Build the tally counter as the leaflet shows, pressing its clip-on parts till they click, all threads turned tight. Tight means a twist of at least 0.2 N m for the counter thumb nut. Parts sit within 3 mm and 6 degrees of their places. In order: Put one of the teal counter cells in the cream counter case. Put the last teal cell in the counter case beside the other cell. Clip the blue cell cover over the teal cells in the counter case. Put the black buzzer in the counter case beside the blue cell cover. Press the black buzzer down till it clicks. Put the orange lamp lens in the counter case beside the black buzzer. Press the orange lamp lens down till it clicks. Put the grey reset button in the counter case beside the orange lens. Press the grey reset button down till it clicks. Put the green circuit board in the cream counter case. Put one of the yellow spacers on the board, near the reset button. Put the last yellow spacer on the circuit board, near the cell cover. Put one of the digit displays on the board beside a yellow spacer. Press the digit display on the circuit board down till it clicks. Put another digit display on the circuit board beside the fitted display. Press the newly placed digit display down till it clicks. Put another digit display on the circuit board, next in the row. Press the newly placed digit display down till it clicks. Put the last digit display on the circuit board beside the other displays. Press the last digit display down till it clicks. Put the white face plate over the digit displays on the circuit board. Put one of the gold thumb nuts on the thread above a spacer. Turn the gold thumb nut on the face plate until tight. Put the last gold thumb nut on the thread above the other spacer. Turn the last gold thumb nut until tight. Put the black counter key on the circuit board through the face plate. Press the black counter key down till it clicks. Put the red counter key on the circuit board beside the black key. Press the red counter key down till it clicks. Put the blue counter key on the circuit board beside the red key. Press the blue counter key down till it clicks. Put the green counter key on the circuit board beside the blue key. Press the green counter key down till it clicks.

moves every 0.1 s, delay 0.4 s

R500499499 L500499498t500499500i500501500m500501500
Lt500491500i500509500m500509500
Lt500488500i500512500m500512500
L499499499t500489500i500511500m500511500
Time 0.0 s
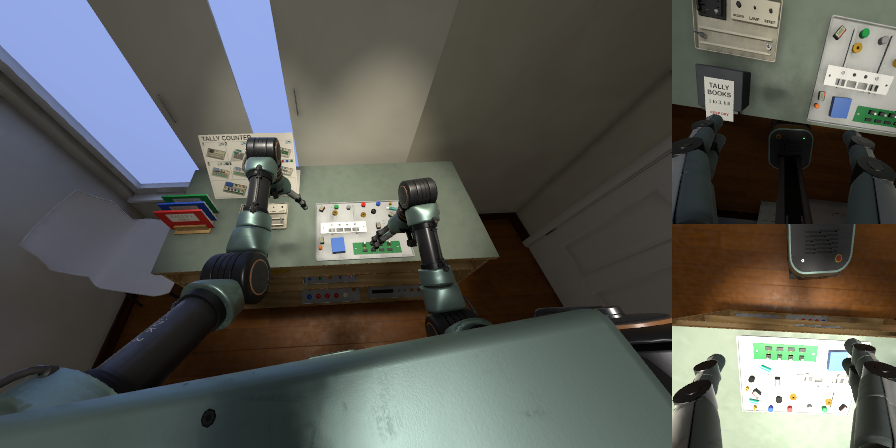C556 R548658340500600500401500484126t500425646i512574647m488574647e561627266 L454649366500600500599500516126t500575645i512426647m488426647e454600287 E491556

Lt500492500i500511500m500511500
Lt500493500i500511500m500511500
Lt500494500i500511500m500511500
Lt500494500i500511500m500511500
Lt500494500i500511500m500511500
Lt500493500i500511500m500511500
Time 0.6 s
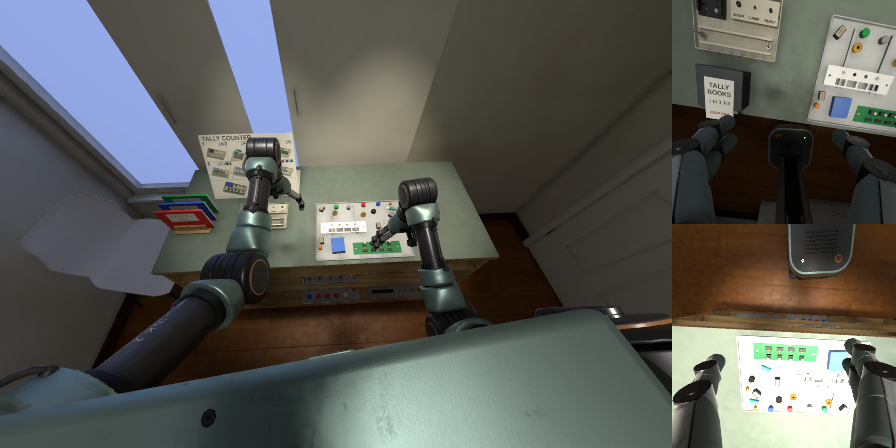C556 R548658340500600500401500484126t500425646i512574647m488574647e561627266 L454649366500600500599500516104t500562646i512440647m488440647e453600287 E491556

Lt500492500i500511500m500511500
Lt500491500i500512500m500512500
Lt500491500i500512500m500512500
Lt500491500i500512500m500512500
Lt500490500i500512500m500512500
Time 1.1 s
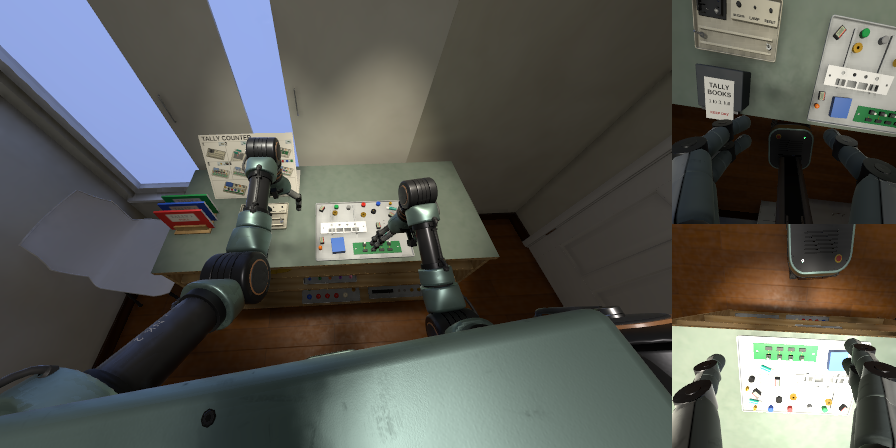C556 R548658340500600500401500484126t500425646i512574647m488574647e561627266 L454649366500600500599500516075t500551646i512459647m488459647e453600287 E491556

Lt500489500i500506500m500506500
Lt500488500i500505500m500505500
Lt500487500
Lt500495499i500506499m500506499
Lt500484494i500514495m500514495
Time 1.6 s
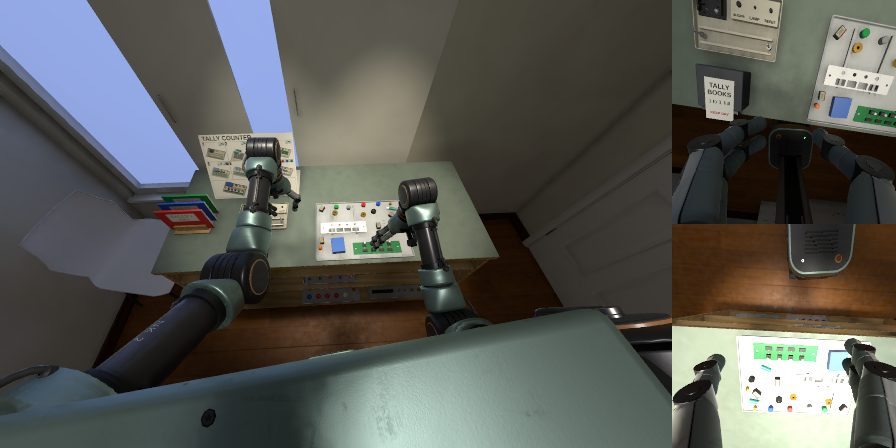C556 R548658340500600500401500484126t500425646i512574647m488574647e561627266 L454649366500600500599500516043t500537646i512476647m488476647e453600287 E491556

Lt500494498i500504499m500504499
Lt500487496i500507498m500507498
Lt500504502i500493502m500493502
Lt500505503i500493502m500493502
hold
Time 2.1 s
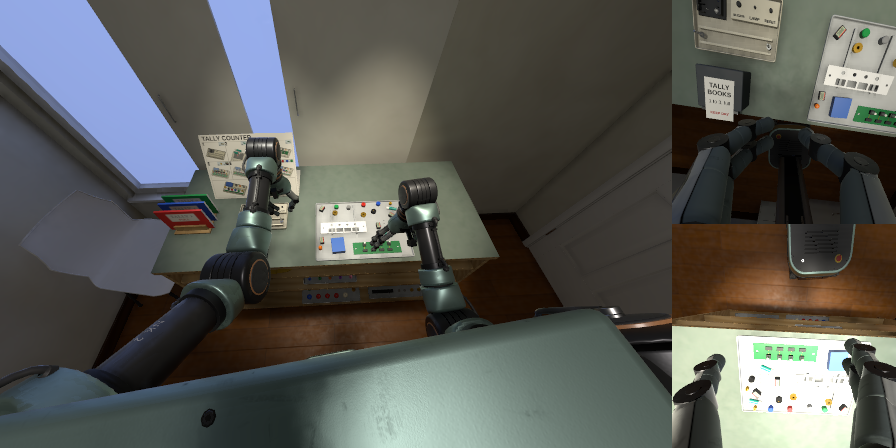C556 R548658340500600500401500484126t500425646i512574647m488574647e561627266 L454649366500600500599500516015t500519643i512487645m488487645e453600287 E491556

hold
hold
hold
L500498497
hold
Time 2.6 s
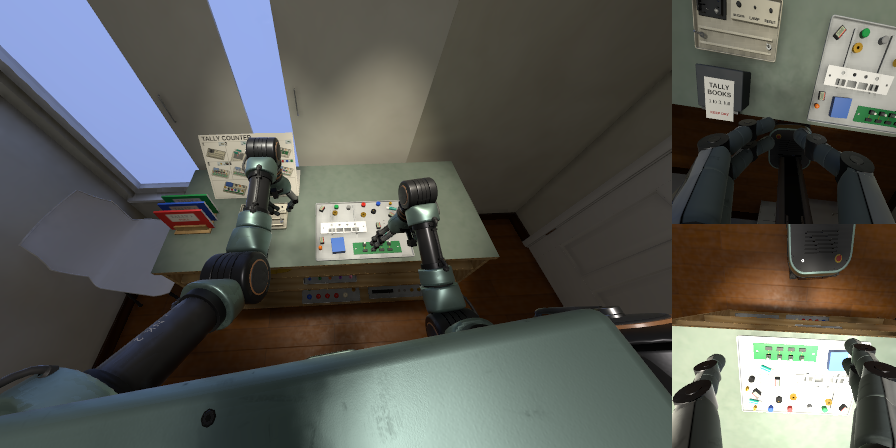C556 R548658340500600500401500484126t500425646i512574647m488574647e561627266 L454649366500600500599500516023t500521646i512480647m488480647e453600287 E491556

hold
L499498499
hold
B500500499
B502499494
B507498484
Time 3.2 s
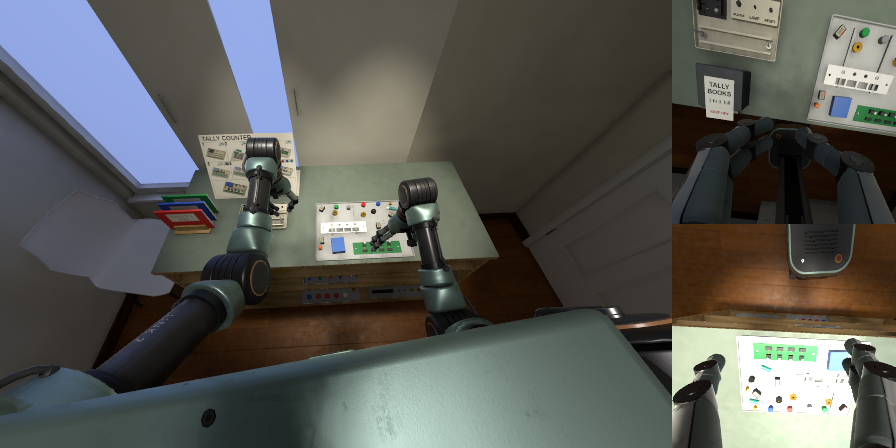C556 R548658340500600500401500484126t500425646i512574647m488574647e561627266 L454649366500600500599500516023t500521646i512480647m488480647e454601287 E491556

B512497473
B516496462
B519495453
B523493443
L501499498 B527492435
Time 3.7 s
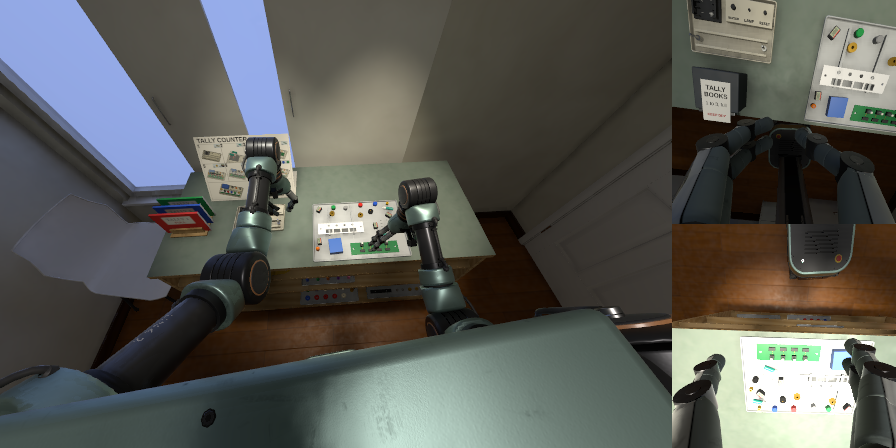C556 R548658341500600500401500484126t500425646i512574647m488574647e562627268 L454648367500600500599500516023t500521646i512480647m488480647e454600288 E491556

B529491428
B531491422
B532490420
B534489416
B534489415
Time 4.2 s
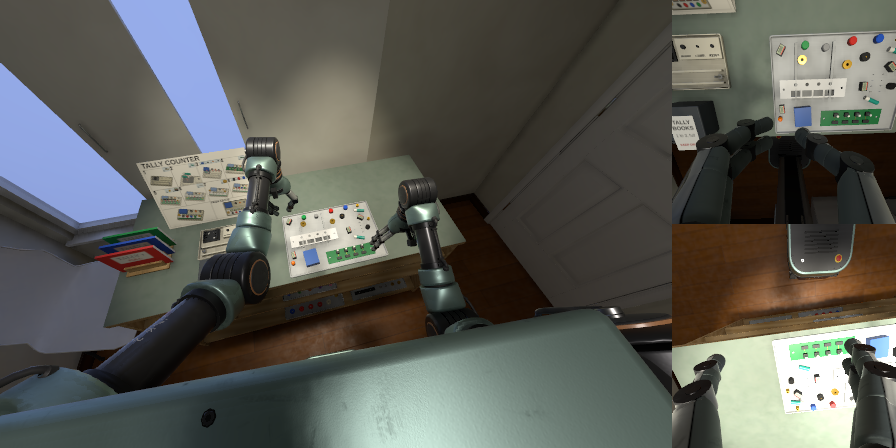C556 R548658341500600500401500484126t500425646i512574647m488574647e562627267 L454649366500600500599500516023t500521646i512480647m488480647e454600287 E491556

B533489416
B532490420
B531490423
B530491427
B527492434
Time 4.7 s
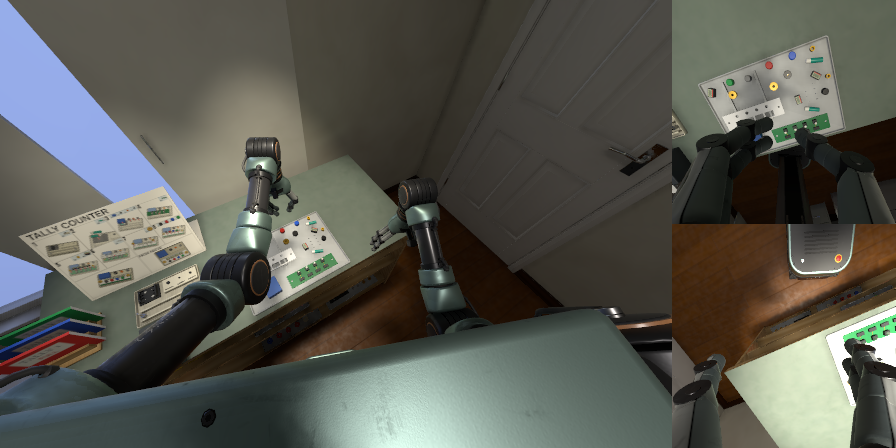C556 R548659340500600500401500484126t500425646i512574647m488574647e560627266 L454649366500600500599500516023t500521646i512480647m488480647e452600283 E491556

B523494442
B519495451
B516496461
B512497470
B508498480
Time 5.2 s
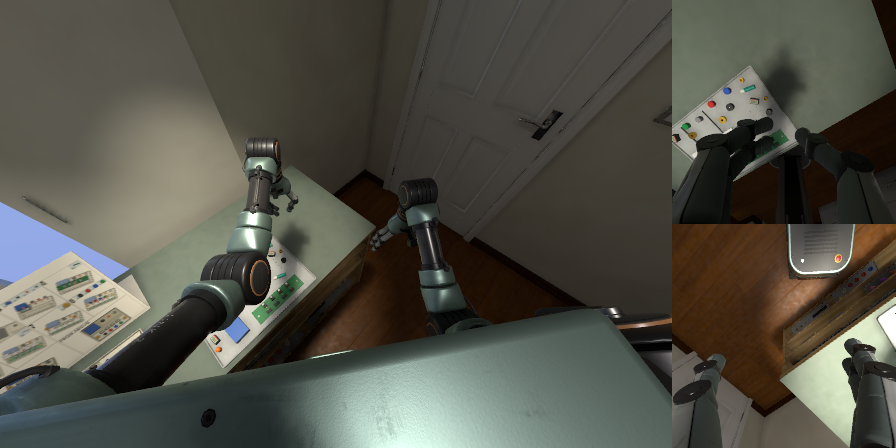C556 R548659340500600500401500484126t500425646i512574647m488574647e561627265 L454649365500600500599500516023t500521646i512480647m488480647e454601286 E491556

hold
hold
hold
hold
R499499499
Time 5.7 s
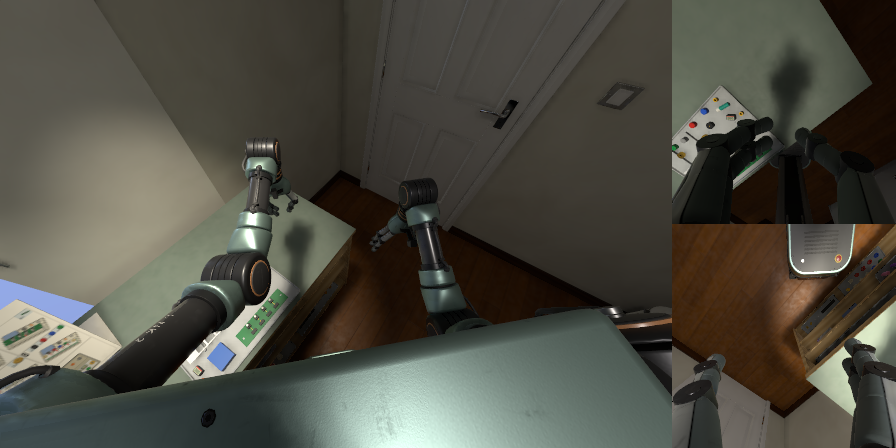C556 R548659340500600500401500484126t500425646i512574647m488574647e561627266 L454649365500600500599500516023t500521646i512480647m488480647e453601286 E491556

hold
hold
hold
hold
hold
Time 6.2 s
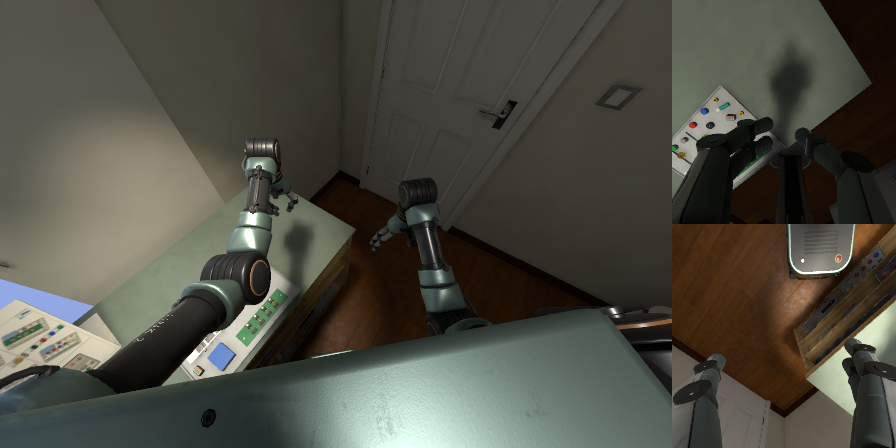C556 R548658340500600500401500484126t500425646i512574647m488574647e561627266 L454649366500600500599500516023t500521646i512480647m488480647e454600287 E491556

E509496
E532486
E561474
E582465
E582465
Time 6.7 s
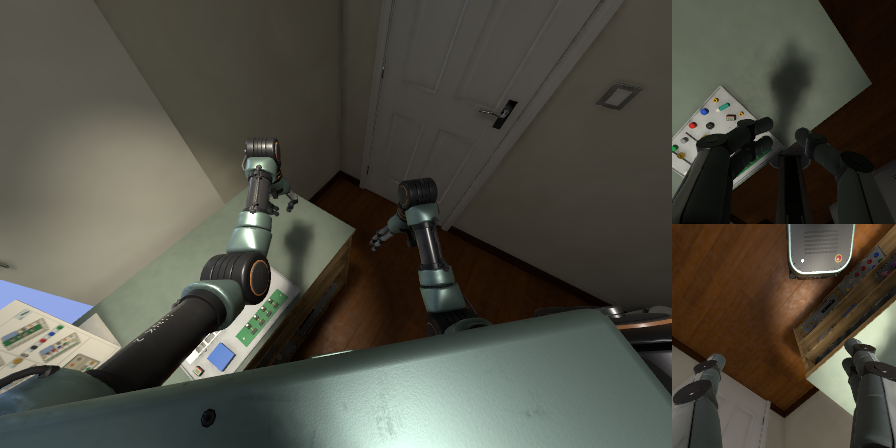C556 R548658340500600500401500484126t500425646i512574647m488574647e561627266 L455649366500600500599500516023t500521646i512480647m488480647e454601287 E491556

E559474
hold
hold
hold
hold
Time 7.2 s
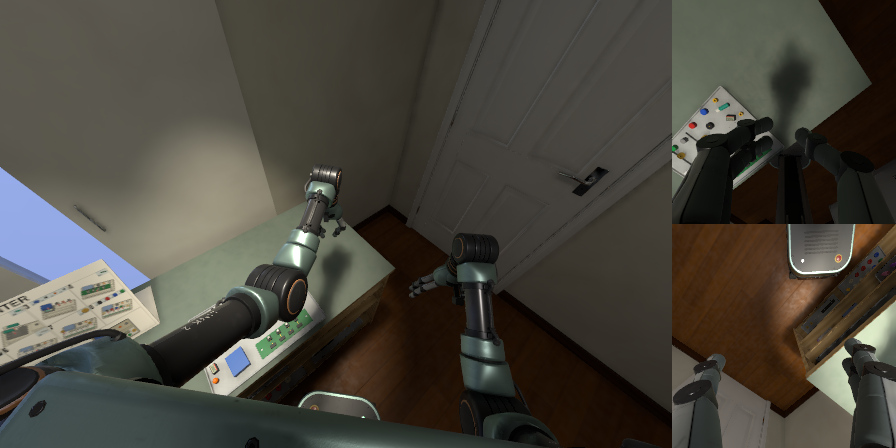C547 R582661315500600500402500519126t500425646i512574647m488574647e569630241 L503652371500600500598500481023t500521646i512480647m488480647e475603297 E511547

hold
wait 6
L491499497500508500500
L482499494500518500500
L467499489500532500500
L457499485500543500500
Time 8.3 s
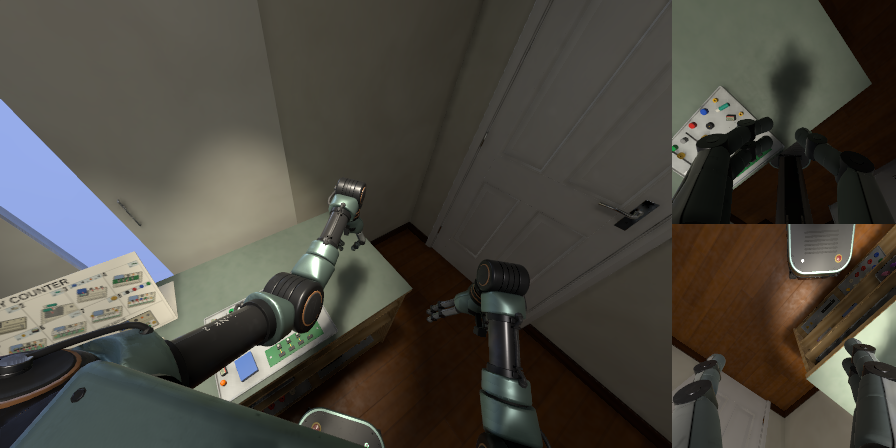C546 R586662311500600500403500523126t500425646i512574647m488574647e570630238 L509652371500600500597500477023t500521646i512480647m488480647e478604298 E514546

L452500484500551500500
L456499485500552500500
L465499488500546500500
L472499490500539500500
L482500494499526501500
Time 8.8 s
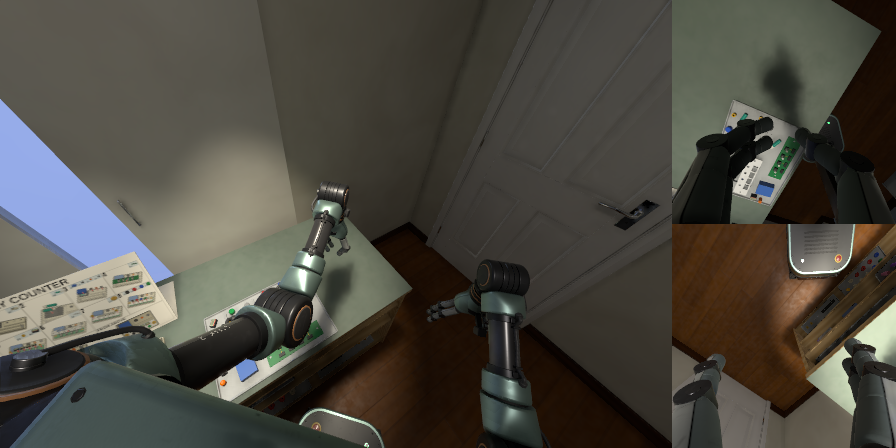C546 R586662311500600500403500523126t500425646i512574647m488574647e570630238 L493652366500600500568500427023t500521646i512480647m488480647e470614291 E514546

L489500496499516501500
L494505494500507500500
L495513491
L493527485500500500500
L490537480
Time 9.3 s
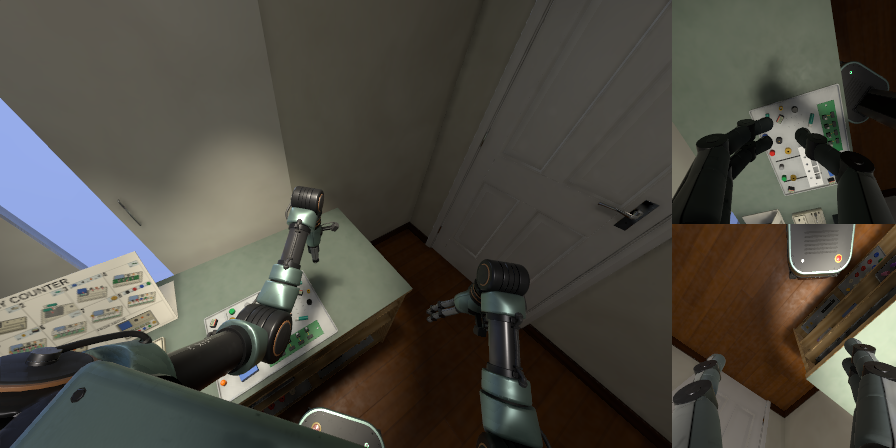C546 R586662311500600500403500523126t500425646i512574647m488574647e570630238 L481652362500600500518500402023t500521646i512480647m488480647e462619288 E514546

L488546475
L487548473
L487549473
L487549474
L488549475
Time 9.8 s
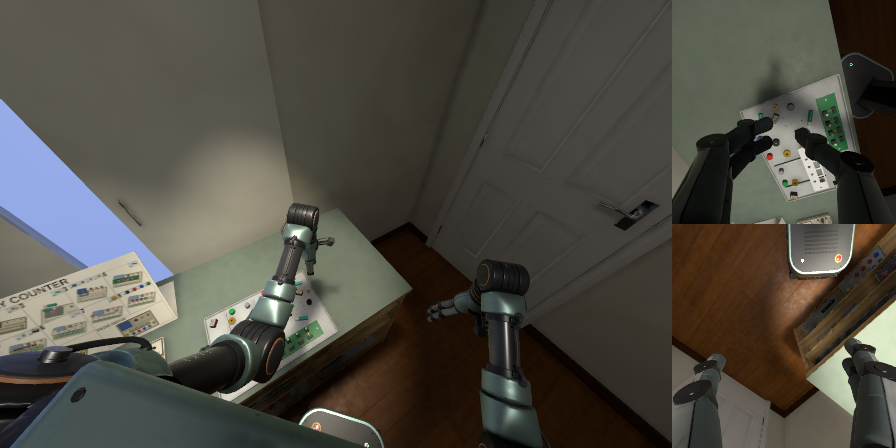C546 R586662311500600500403500523126t500425646i512574647m488574647e570630238 L476667354500600500513500401023t500521646i512480647m488480647e458625278 E514546

L488549474
L489543476
L490537479
L492530484
L494524487
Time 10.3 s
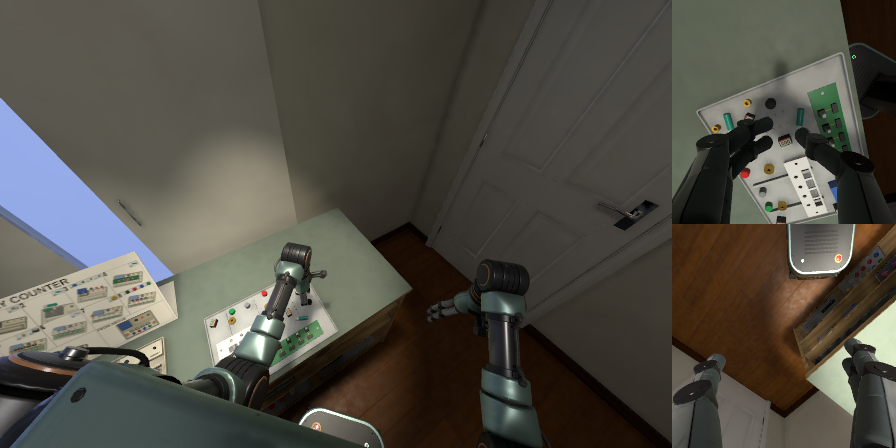C546 R586662311500600500403500523126t500425646i512574647m488574647e570630238 L470693341500600500513500401023t500521646i512480647m488480647e451631264 E514546

L496516491
L497508495
L499503497
hold
hold
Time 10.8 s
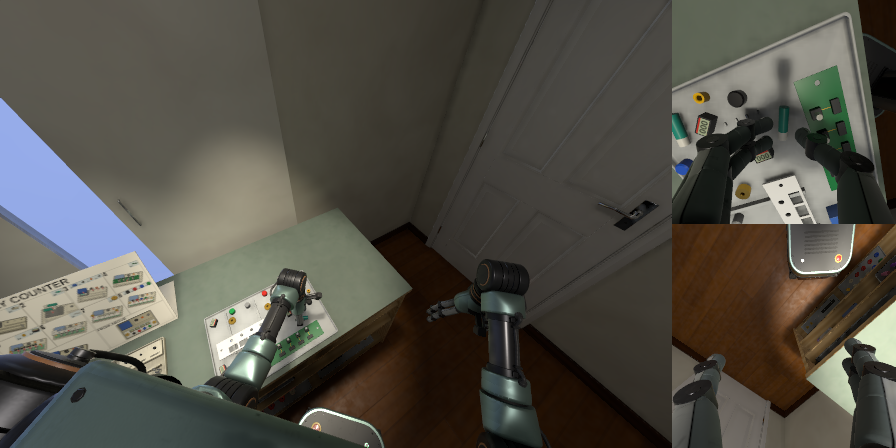C546 R586662311500600500403500523126t500425646i512574647m488574647e570630238 L467708333500600500514500401023t500521646i512480647m488480647e448632258 E514546

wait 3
L500503500
L500507501500501500500
L500510501
L499511500
L499510499
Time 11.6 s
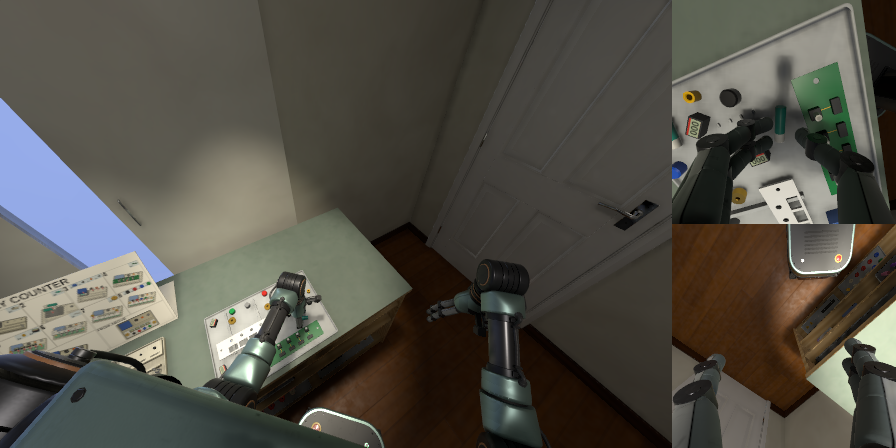C546 R586662311500600500403500523126t500425646i512574647m488574647e570630238 L466709333500600500514500401023t500521646i512480647m488480647e448632257 E514546

L500509499t500495500i500504500m500504500
L500505500t500494500i500505500m500505500
L500502500i500505500m500505500
L499503499t500494500i500505500m500505500
Lt500494500i500505500m500505500
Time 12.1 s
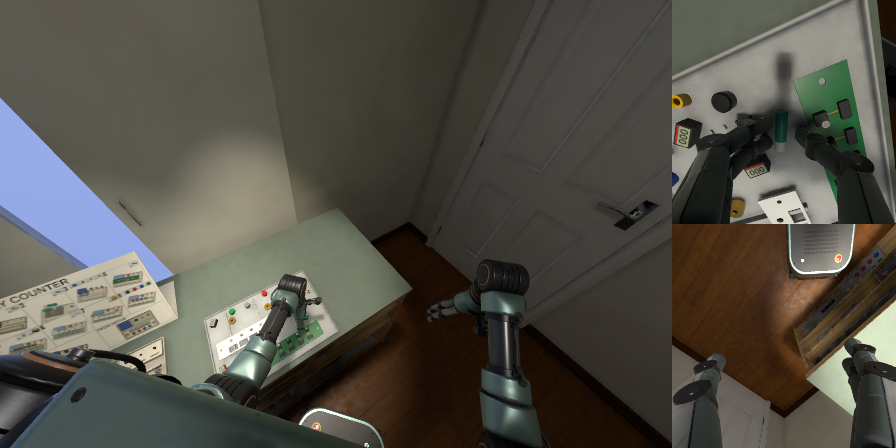C546 R586662311500600500403500523126t500425646i512574647m488574647e570630238 L466715333500600500513500401023t500521646i512480647m488480647e448632259 E514546

Li500505500m500505500
Lt500497498i500502499m500502499
Lt500490496i500506497m500506497
L499502500t500484492i500510495m500510495
L499498500t500483492i500511495m500511495
